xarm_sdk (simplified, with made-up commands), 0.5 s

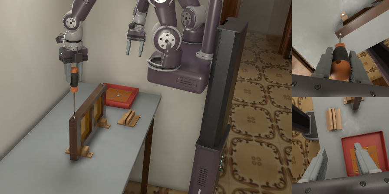R 387 -272 313, -8 42 -91, 98 19 0, 57. L 373 317 386, 0 0 -100, -52 -85 0, 33. Base. Camera -326 1354 928, 32 -84 -44, -92 -39 8
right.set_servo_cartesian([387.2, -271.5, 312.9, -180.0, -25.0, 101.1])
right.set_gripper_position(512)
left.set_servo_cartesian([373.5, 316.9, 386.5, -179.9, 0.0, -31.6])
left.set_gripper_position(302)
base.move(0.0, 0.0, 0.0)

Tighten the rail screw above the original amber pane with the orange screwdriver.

left.set_servo_cartesian([373.8, 316.9, 370.8, -180.0, -0.4, -30.3])
left.set_gripper_position(0)
base.move(0.1, -0.1, 0.0)
